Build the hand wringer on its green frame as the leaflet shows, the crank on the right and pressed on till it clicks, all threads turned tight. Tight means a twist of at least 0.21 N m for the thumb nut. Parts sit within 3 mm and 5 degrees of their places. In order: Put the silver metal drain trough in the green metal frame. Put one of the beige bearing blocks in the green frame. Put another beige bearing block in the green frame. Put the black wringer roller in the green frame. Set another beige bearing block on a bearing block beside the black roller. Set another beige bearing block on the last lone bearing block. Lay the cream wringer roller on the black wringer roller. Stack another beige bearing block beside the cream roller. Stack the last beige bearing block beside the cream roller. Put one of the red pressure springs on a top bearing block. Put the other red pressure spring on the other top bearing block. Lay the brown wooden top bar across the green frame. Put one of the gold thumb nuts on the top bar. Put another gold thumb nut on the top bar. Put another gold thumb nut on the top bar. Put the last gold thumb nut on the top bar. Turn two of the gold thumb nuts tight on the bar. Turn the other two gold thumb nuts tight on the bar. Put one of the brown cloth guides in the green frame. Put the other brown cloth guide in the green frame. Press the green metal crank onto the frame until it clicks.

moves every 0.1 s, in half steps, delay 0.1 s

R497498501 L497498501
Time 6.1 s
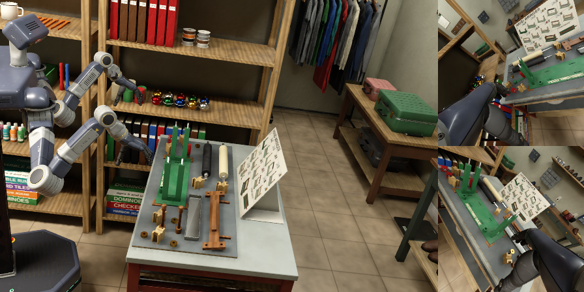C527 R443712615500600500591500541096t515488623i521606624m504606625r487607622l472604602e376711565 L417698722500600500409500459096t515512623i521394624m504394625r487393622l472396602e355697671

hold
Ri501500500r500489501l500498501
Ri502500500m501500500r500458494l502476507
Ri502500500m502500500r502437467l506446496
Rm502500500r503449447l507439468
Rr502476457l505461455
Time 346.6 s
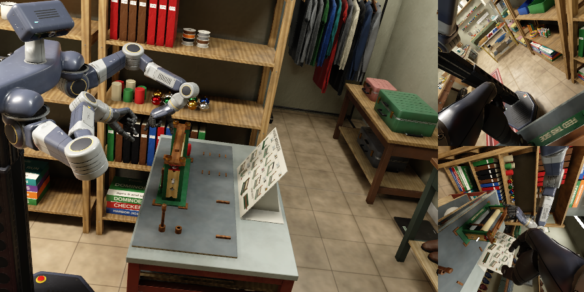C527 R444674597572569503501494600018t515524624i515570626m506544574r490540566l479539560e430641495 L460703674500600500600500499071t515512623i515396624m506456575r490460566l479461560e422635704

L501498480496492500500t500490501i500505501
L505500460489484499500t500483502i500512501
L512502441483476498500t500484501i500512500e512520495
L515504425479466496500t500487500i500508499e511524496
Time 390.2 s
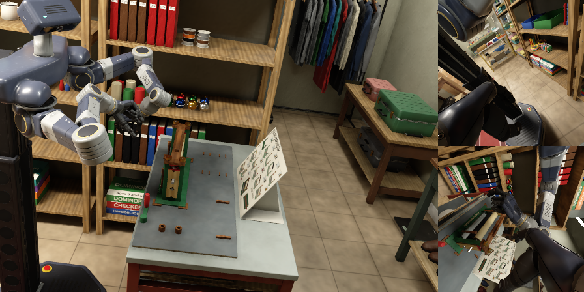C527 R444674616572569503501494600096t516488623i523606624m507606625r490540566l479539560e431640513 L429703663494598517600507494042t515482624i524425626m507424625r490460566l478461559e429640716

hold
hold
hold
hold
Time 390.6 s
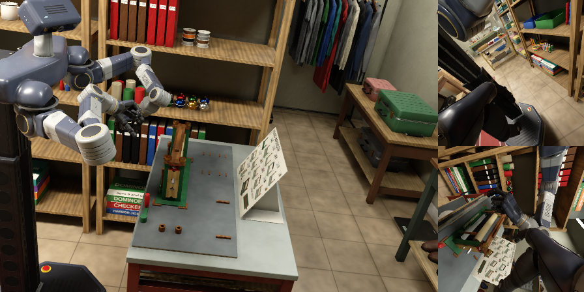C527 R445674616572569504501494600096t516488623i523606624m507606625r490540566l479539560e431640514 L429703663494598517600507494042t515482624i524425626m507424625r490460566l478461559e429640716

R499518497500500504500t500505501i500491501m500494500
R506540492498500513500t499511501i500484501m500487500
R513562487499500520500t499515501i500486501m500487500
R515580483499498524500t500513500i500488500m500487500
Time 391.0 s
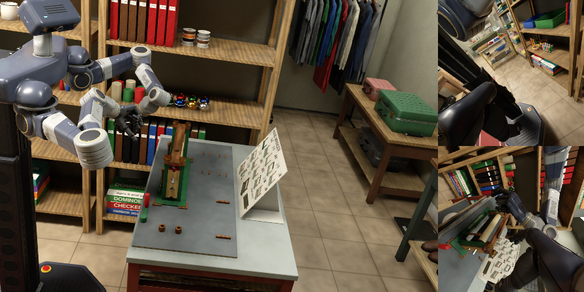C527 R446683614565576503501495600080t515498624i523592625m507595625r490540566l479539560e429647511 L429703663494598517600507494042t515482624i524425626m507424625r490460566l478461559e429640716

R517596479499498529500t500512500i500488500m500488500e469550469
R520606479499498533500t500513500i500489500m500488500e469542469
R520610479499498533500t500513500i500494500m500488500e476536481
R522610479499498533500t500504500i500495500m500495500
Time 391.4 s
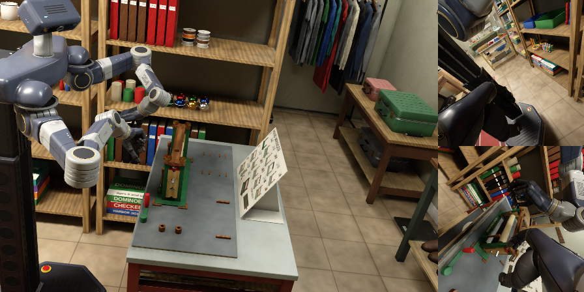C527 R450707610546589503501496600051t515514624i523579626m507580625r490540566l479539560e423657505 L429703663494598517600507494042t515482624i524425626m507424625r490460566l478461559e429640716

R522610478496498534500t500503500i500496500m500496500
R522610478496500534500t500499500i500499500m500499500
R522610479499500533500t500507499i500497499m500496499r500500499l500500499
R522606479500498531500t500501500i500499500m500499500r500500501l501500500
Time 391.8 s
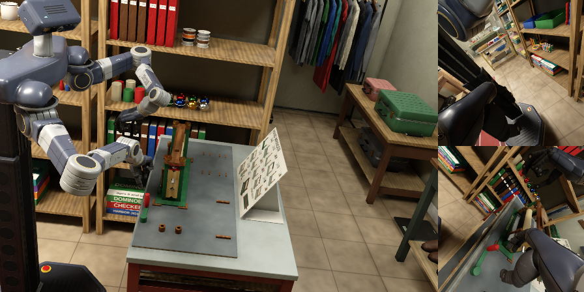C527 R455735604518598501501498600042t515518624i523575625m507575625r490540565l479539559e423664506 L429703663494598517600507494042t515482624i524425626m507424625r490460566l478461559e429640716

R518594482497498528500t501509499i500495499m500496499r500500499l500500499
R513578487497498523500t500499501i500500501m500501501r500500501l500500501e506548523
R510556489499500515500t500499500i500501500
R505536494499500511500
